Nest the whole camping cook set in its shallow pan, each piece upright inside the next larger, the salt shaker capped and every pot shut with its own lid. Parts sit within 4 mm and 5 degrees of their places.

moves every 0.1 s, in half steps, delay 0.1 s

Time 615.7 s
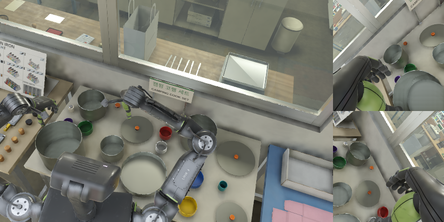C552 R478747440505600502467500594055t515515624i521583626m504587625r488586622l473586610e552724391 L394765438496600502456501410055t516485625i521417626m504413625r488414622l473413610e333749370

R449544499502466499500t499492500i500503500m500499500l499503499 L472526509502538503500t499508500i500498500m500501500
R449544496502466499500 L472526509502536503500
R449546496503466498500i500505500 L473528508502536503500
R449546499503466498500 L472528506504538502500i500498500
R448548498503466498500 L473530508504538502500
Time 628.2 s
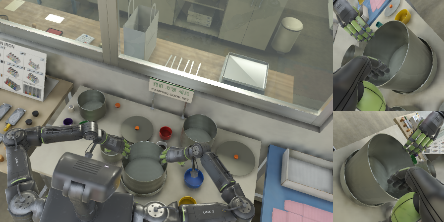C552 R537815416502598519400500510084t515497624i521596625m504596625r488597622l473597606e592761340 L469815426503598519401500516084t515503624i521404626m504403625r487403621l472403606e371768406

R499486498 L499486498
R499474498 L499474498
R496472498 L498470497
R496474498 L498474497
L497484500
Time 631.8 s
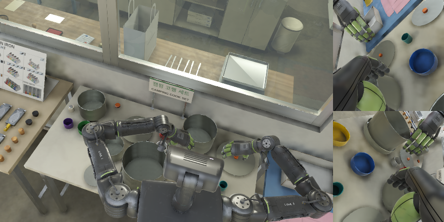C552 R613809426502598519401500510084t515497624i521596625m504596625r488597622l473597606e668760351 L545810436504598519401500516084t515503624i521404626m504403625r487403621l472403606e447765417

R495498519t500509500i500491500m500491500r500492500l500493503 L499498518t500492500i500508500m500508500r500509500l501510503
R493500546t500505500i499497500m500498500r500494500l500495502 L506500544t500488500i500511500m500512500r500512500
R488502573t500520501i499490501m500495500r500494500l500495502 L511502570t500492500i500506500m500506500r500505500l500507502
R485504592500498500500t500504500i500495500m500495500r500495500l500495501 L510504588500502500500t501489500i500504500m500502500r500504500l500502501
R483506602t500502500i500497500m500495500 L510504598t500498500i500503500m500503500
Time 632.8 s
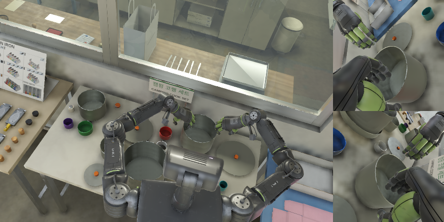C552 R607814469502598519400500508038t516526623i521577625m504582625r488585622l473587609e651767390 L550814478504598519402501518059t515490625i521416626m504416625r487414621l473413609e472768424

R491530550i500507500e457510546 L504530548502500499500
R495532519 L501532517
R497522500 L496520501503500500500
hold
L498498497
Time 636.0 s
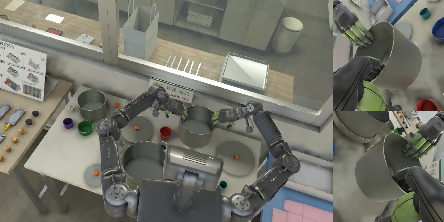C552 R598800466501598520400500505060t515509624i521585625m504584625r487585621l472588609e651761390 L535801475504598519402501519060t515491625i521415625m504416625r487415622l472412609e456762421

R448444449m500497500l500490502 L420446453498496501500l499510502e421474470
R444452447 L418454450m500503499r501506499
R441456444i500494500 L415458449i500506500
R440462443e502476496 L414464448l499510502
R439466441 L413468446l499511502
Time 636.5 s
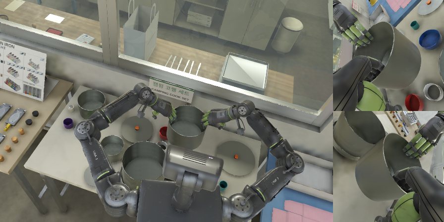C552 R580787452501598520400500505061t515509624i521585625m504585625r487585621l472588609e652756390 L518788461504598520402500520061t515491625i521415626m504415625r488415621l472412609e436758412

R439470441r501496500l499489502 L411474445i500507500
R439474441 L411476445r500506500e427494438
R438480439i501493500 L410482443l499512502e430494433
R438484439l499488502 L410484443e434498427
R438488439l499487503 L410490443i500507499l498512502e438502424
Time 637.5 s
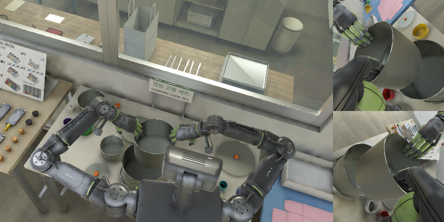C552 R540780421501598520400500505061t515509624i521585625m504585625r488585622l471588609e637745403 L478782430505598520402501520060t515491625i520415625m504416625r488415622l471412609e406757374

R478524469l498485502 L451524472i501509500l499514501
R499530486i501491500 L474528490
R514520495 L486518501r500507499l499514502
R516508498m501496499l499485502 Ll499515502
hold
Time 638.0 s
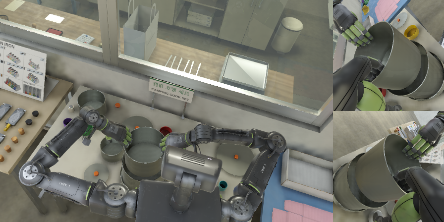C552 R534786415501598520400500505060t515509624i521585626m504584626r487585622l471587609e633746406 L471788425504598519402500520060t515491625i521415625m504416625r487415622l471413609e404758367

Rl499484502 L484498499m500503500
R515502496 L484500499
R518516497502506503500 L487508500501494502500m500502500l499515502
R519534495504508505500 L491520502504494505500
R519554495l499483502 L491542502r501506500l500515502
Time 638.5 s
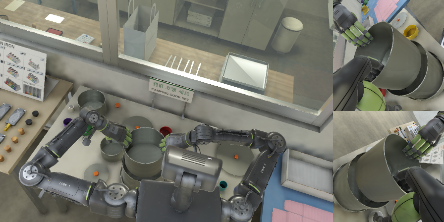C552 R533788415499598521400498505060t515509624i521584626m504584625r487585622l471587609e634749406 L471789424503598520402499521060t515491625i521415625m504416626r487416621l471414609e403758366

R518570497501506502500i501491499 L488564501i501509500
R516580498l500483502 L487578503m500502499
R516586498e515550491 L485582504e495504486
R516588498m500497500l500483501e514550489 L485584504i501509499r500505499e497506487
R518586497r501497500 L485582504
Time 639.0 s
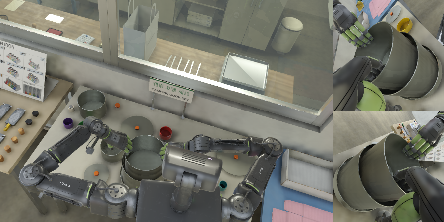C552 R534808415499598522400497505059t515509624i521584625m504583625r487584622l471586610e634761406 L472809424502598520402498521060t515491625i521416626m504416625r488416622l471414609e403761365

R518582497i501492500m500498500r501498500 L486580501500492500500m500501500
R518574497 L485572504
R516560498m499498500 L485556504
R516544498r500498499l500484502 L484538502
R516522498i500493500m499499500 L484520502
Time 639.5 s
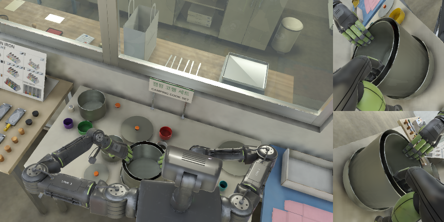C552 R534827415499598521400497505059t515509624i521584625m504584625r488584622l472586609e634773404 L472827424502598520402498521060t515491625i521416625m504416625r488416621l471413609e404764366

Rr499499499l500485502 L485506504
R517502499r499499500
Rm500499499 Li500508500r500504500
Rm501498499
R516506501l500484502 L484502505
R514510502 L482508506
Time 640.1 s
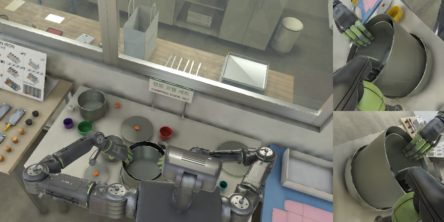C552 R534829415498598521400497505060t515509624i521584626m504584625r487585621l471587610e634774404 L472829424502598521402498521060t515491625i521416625m504416625r487415621l471413609e404764366

R513514500 L483512508m500501500r501504500
R514514499m500498500 L484510505
L485504504
Ri501492499 Ll500515502
R517504499500506500500 Lm499500500r500504500
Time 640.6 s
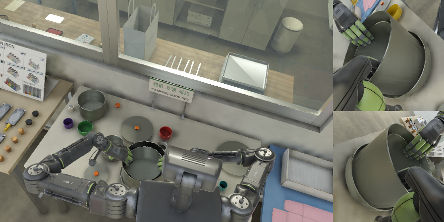C552 R533831415498598522400497505060t515509624i521584626m504584625r487585621l471587610e634775404 L471831425502598521402498521060t515491625i521416625m504416625r488415622l471413609e404765366

hold
Rt500494500i501499500m500505500r501505501l500489502 Lt500506500i501501501m500494501r500498500l501513502
R513504500t500488500i501507501m500513500r501513501l503495501 L490502503t500512500i501493501m500486500r500491500l502507501
R507502499i501509501m500515500r501514500 L494500502i501491501r500489500l502506501
R501500502i501508501m500508500r500507499l502493501 L501498502i501491500m500494499r500490500l501506501
R497494502i500505500m500501500l502494501 L506492501i500494499r500495500l501505501
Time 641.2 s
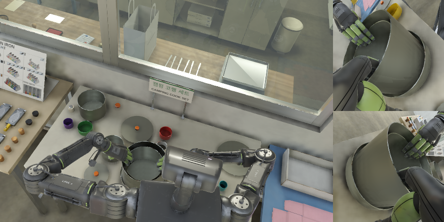C552 R534831415499598522400497506081t515499625i522592626m504597625r488598622l474589609e633775404 L471832425501598521402497519081t515501625i522408627m503403625r488406622l474412609e404765366

R497480500i499503499l501496500 L507478499i499497499r500499500l501504500
R497464500499504498500i499501499l501499500 L506462498499496498500
R500452500496506498500l500502499 L503452498499494498500l500501500
R502452499496506498500l499508498 L500452497499494498500l499492499
R503468498l498509498e498470507 L500468497l498490498
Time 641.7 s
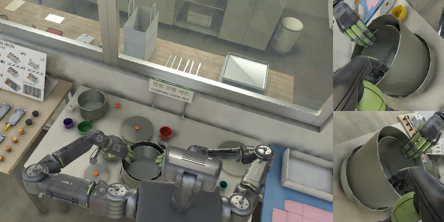C552 R533823416501598520401499510084t515497624i521596625m504597625r488597621l476587609e632770406 L472824425502598520401498516084t515503625i521404626m504403625r488403622l475416609e403763365

Rl498506499e498482504
Rl498503499 Ll498494498
Rl498503499 Ll499497499
Rl499503499 Ll499497499
hold
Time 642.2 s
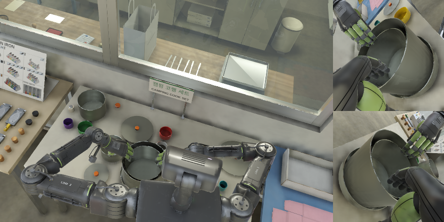C552 R533821416501598519401499511084t515497624i521596625m504597625r488597621l473595607e632768407 L472821425502598520401499515084t515503625i521404626m504403625r488403622l473404606e403763364

R503498498 L504498499
R504498499 L507498499
R506498501
L503496498
hold
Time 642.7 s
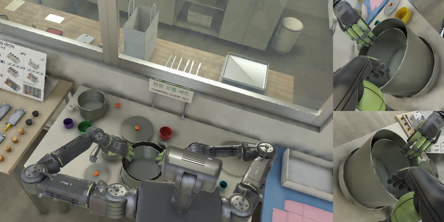C552 R533821416501598519401499511084t515497624i521596625m504597625r488597621l472597606e633768406 L472821425502598520401499515084t515503625i521404626m504403625r488403622l472402606e403763365

hold
R489508499500496500500t500508500i500491500m500492500r500491500l500493503 L512510499502504499500t500492500i500508500m500509500r500508500l500507503
R480520500500494500500t500512500i500488500m500488500r500488500l500490503 L519522498500506497500t500489500i500511500m500512500r500511500l500510503
R487536500t500504500i500498500m500499500r500494500l500495502 L512536499t500492500i500506500m500506500r500506500
R502544499t501519499i500491500m500495500r500495500l500496501 L500542500500502500500t500490500i500505500m500503500r500505500l500504501
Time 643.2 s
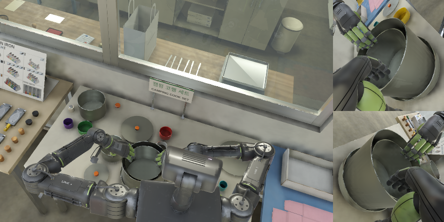C552 R531824417501598519400499508067t515506625i521587625m504588625r488588621l473589609e630771408 L475825425504598520402500518067t515494625i521412626m504413625r488412622l473411609e404765367

R514534495t500504500i500497500m500498500l500498500 L490534500t500498500m500502500l500501500
R522518493t501520498i499487499m500492499 L484520499t500489499i500507500m501505500
R525508493t499494500i500501500m500497500 L480506500t502473495i500515498m501510499
R522502496m500499500 L481500502t500502500i500499500m500501500
R518500497i501501500 L484498502
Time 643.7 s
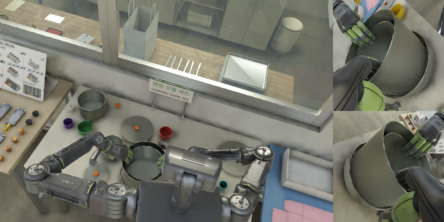C552 R534830416500598520400498508054t515516624i521586625m504586625r488586621l473590608e633774404 L472832425504598520402500519042t516474623i521417625m504417625r488414622l473411609e404766366

Rt500496500l500495501 Lm500499500l500503501
Ri501496500m500496500r499496500l500494502 Lm500501500r500504500l500505502
Ri500495500m500495500l500493502 Li500504500m500502500l499507502
Ri500494500r499495500l499492502 Lt500501500i500505500m500503500r500506499l499508502
R510502497499502498500i500493501m500494500r500494500l499491502 L493498498m500504500r500507499
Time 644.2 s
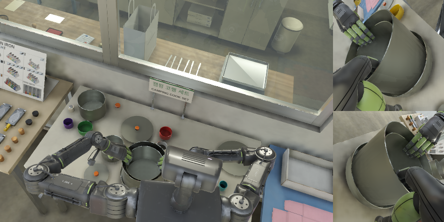C552 R534830416500598520400499507063t515509624i521588625m504587625r487588622l473591608e634773404 L471831425504598520402500520063t515490625i521412625m504413625r487411622l473409608e404766366

R511502494496502498500m500494500l499491502 L492498496497496502500i500506500r500507499l499510502
R511504494i501492500m500494499r500494500l500491502 L492502496496496501500i501506500m500504500r500507500
R512506496m500494499l500490502 L492504496i501507500m500504500r500508500l499510502
Ri501492500m501494499r500494500 Lm500504500l499510502
R513506497m501494500r501494500l500490502 Lm500504500r501508500l499511502
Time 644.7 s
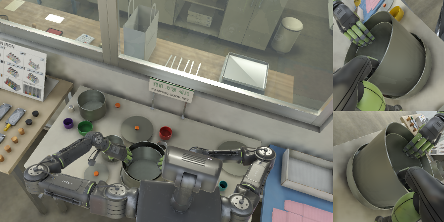C552 R534830415500598519400499506061t515509624i520586625m504585625r487586622l472589609e634773404 L471832424505598518402501520061t515490625i521414625m504415625r487414621l472411608e404766366

Ri501492500 Li501507500
Rl499490502
R513506497496504498500m500494499l499490502 Lr501508500l499511503
L487502503
Rr500495499l499490502 Ll499512503
R513506500t500490500i502503501m500505500r500506500l498498501 Lt500510500i500496501m500492500r501497500l498503501
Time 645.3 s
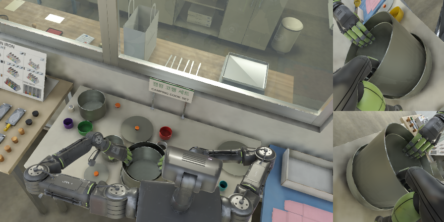C552 R534830415499598518400498506060t515509624i521585626m504584625r488585622l473588609e634773404 L472832424505598519402501520060t515490625i521415625m504416626r487415622l472412609e404766366

R510506500t500488500i502507501m500510500r500510500l498501500 L491502502t500512500i500492501m500488500r501494500l497500500
R504504499i502508500m501511500r500512500l498501500 L498502501i500491500m500487499r500492500l498499500
R496500501i500506500m500508500l499500500 L506498501i500493499m500494499r500493500l499501500
R494490502i500505499r500503500 L509488498r499495500l500501500
R493472501500502500500i499503499m500501500l500501499 L509472498500498503500
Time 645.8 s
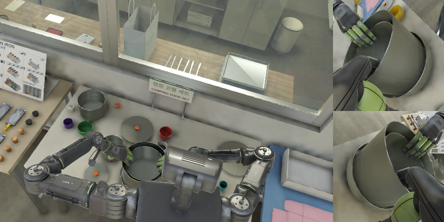C552 R534831415501599517400500507084t515497624i522595626m504597625r487597622l471591608e632773405 L472831425504598518402500519084t515502625i522404626m504403625r488405622l471409608e404766366

R494458499502502499500i499501499l501504498 L508458497l501499499
R499452498502502499500l501505498 L503450498501496502500r500499500l502497499
R500456500502502499500i499500500l501504499 L502454499501496502500l501496499
R502476499 L502474499501498502500
Rl500501500 L502492499l500497499
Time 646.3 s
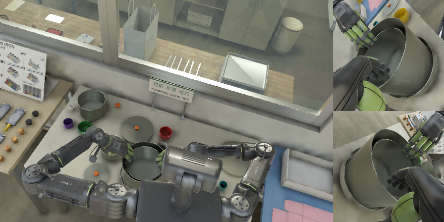C552 R533821416502598518400501509084t515497624i521597625m504597625r488597622l472597606e631768407 L472821425502598519401498516084t515503625i522403625m504403625r487403622l472405607e403763365

Ll500498499
hold
R499502498t500509500i500490500m500491500r500491500l500493503 L506502498t500491500i499510500m500510500r500509500l500508503
R492510499502500503500t500512500i500488500m500488500r500489500l500490503 L516512495502502499500t500489500i499512500m500512500r500511500l500505502
R488524501502498503500t500503500i500499500m499500500r500494500l500494502 L522526496502504499500t500493500i500506500m500506501r500506500l500504501
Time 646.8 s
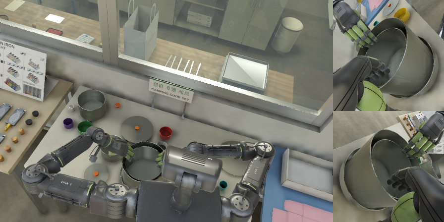C552 R532821416502598518400500509074t515502625i521591625m504592626r488592622l472593608e631768407 L473822425502598519401499516074t515498625i521409626m504409625r487408622l473409609e403764365

R496538501t501515499i500492500m500496499r500495500l500496501 L512538499t500492500i500504500m500502500r500504500l499503500
R507540499t500502500i500497500m500499500 L497540500t500499500m500502500l499500500
R518530494t501519498i500487499m500492499 L487530500t500490500i500506500m500504500l499500499
R522516493t500497500i500501500m500497500 L482516499t500500499i500501500m500502500l499496499
R524506494 L480504500t500501500l500502500
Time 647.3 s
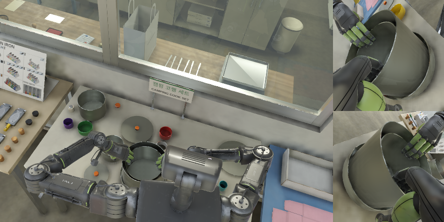C552 R533830416501598519400499508050t515518624i521582625m504584625r488585622l472588609e632774405 L472831425503598520402499518055t515487625i521417625m504416625r487414622l473413610e404766367

R522502496l500500499 L481500502t500504500l499499499
Rl500498500 Lr500502500
R512502499m500497500l500495501 L491498502500498500500m500502500l498502500
Rt500499500i501496500m500496500r500496500l500494502 Li501504500r500505499l499506501
Rm500495500r500495499l500493502 Li501505500m500504500r500506499l499507501
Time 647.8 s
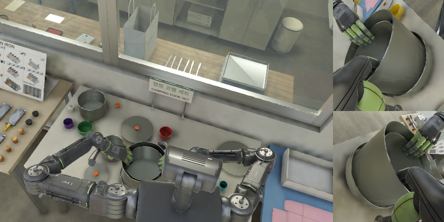C552 R535830416500598519400499507063t515510624i521588625m504588625r487588622l472592608e634774404 L471832425504598519402500519063t515491625i521413625m504413625r487412621l473409608e404766366

R510502497i501495500r500494499l500491502 L493498501
R511504494497502500500i500494500m500494500l500490502 L492500496497496502500i500506500r501507500l498506501
R511506494i500493500r500494500l500490502 L491500495m501504500r501507500l498509502
R512506496m500494500r500494500l500490502 Li500507500r501508500
Ri501493500r500494500 Lm501504500r501508500l499510503
Rm501494499l500490502 Li501507500r501508500l499510503
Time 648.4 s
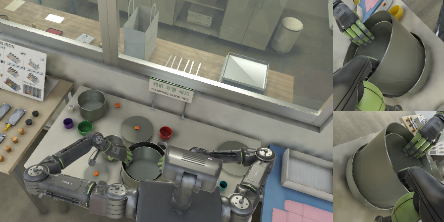C552 R534831415499598519400498506062t515509624i521586625m504586626r487586621l473590608e634774404 L471832424503598518402500519061t515491625i521414625m504415626r487413621l472411608e404766366

Ri501493500r501494500l500489502 Lm500504499l498508502
Rl500489503 Li501507500l498509502
Ri500493500m500494499r500494500 Lr500508500
Rt500498500i500494500m500496499r500496500 Lt500502500i500505500m500502500r500506500
R513506500t500488500i500506501m500508500r500507501l499497501 L491500502t500512500i500494501m499490500r500496500l497501501
R507506499i500508501m500510500r500510501l499499501 L494500502i500491501m499487500r501494500l497500501
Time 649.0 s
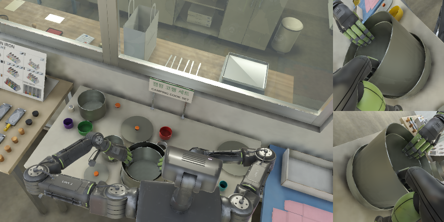C552 R534830415499598519400498506062t515508624i521586625m504585625r488585622l473589609e634774404 L471832424503598518402500520062t515492625i521414625m504415625r487414622l472411609e404766366

R503504500i500509501m500511500r500510500l499499500e495496504 L500500500i501491500m499488499r501493500l498500500e500492503
R497498502i500506500m500506500l499499500 L507496499i500495499m500495499r500493500l500502500
R496486501i500503499m500502500l499502499 L510482500m500499500l499501500
R496470501l499504498 L510468497l499499500
R497456500502502499500l500506498 L508456497501498502500m500501501l501497499
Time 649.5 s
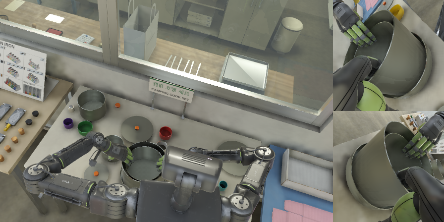C552 R533829415500598518400499508084t515497624i521596626m504597625r488596622l472592608e633772405 L472830424503598518402499518084t515503625i521404625m504403625r488404622l470409608e404764366

R500450497500504497500 L505448496l503497499
R500460497l501503499 L502460496501498502500l502496499
R502482499 L502480499
L502496499l500498499
hold
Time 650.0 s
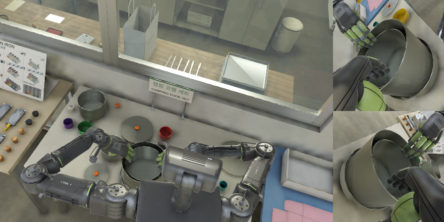C552 R533821415502598518400500509084t515497624i521597625m504597625r488596622l473597606e632768407 L473821424501598519401498516084t515503625i521404625m504404626r488403622l473405607e403763365

hold
R503484498 Ll499497499
R502464496
R500452497
R502452499
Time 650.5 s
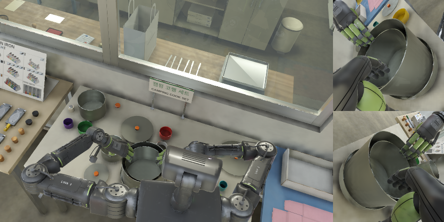C552 R533816415502598518400500509084t515497624i521597625m504597625r488596622l473597606e632764407 L473821424501598519401498517084t515503625i521404625m504404626r488403622l472403606e403763365

R502464499
hold
hold
hold
hold
hold
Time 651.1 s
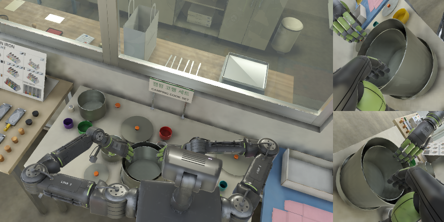C552 R533811415502598518400500509084t515497624i521597625m504597625r488596622l473597606e632762407 L473821424501598519401498517084t515503625i521404625m504404626r488403622l472403606e403763365

Rt500499500i499502500m500492499r500498500
Rt500496500i497505500m500469490r500480497l501490503
Rt500493499i495507499m501456472r501453480l504462501
Rt500492499i495506499m502460459r502449455l507444479
Ri497503499m500478463r502467454l505456455
Rm500492481r501490467l502481457
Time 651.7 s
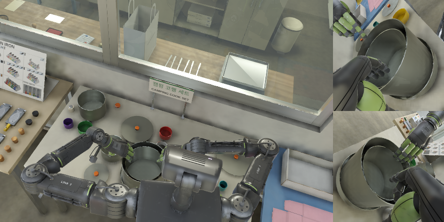C552 R533811415502598518400500509072t515488623i516604624m505545584r489540581l479540586e632762407 L473821424501598519401498517084t515503625i521404625m504404626r488403622l472403606e403763365

Rm501498493l500498477
Rm501500495l500501494
R500496497t500511501i500494501r500501498l501501496 L500492500500498500500
R492494493500494500500t500516501i500489501 L496474505497494500500
R481490489497486500500t500514501i500486501 L490456513493490501500
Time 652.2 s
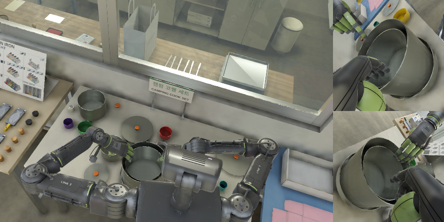C552 R532810415502598518400500508059t515498624i515598625m506544574r490540567l479539560e631761408 L472819425501598518401498515084t515503625i521404625m504404626r488403622l472403606e403762365

R471488485493478501500t500512501i500486501m500500499r500500498l500500498 L478444524488482501500
R462488484491472502500t500502500i500496500m500499500r500500499l500500499e465488520 L470440533483474501500
R458490482490468500500 L465440537480470500500
R457494480490468500500m500500501r500500501l500500501 L462444539479470499500
R457498477490468500500 L462448539479470499500
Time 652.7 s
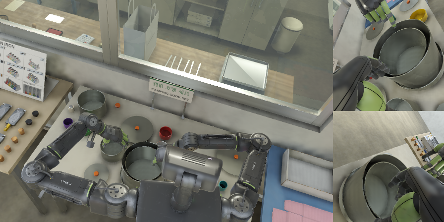C552 R522808411498599510402500482047t515505624i515589625m506543574r490540565l479539559e621760413 L463804433499600502400500491084t515503625i521404625m504404626r488403622l472402606e404761369

R457504477490468497500 L464452538480470498500
R458516479490468497500 L464452538480470498500
R460532481490470497500 L464454538481470495500
R471554485494478499500 L465458537482472493500
R484568489497488500500 L467462533484474495500
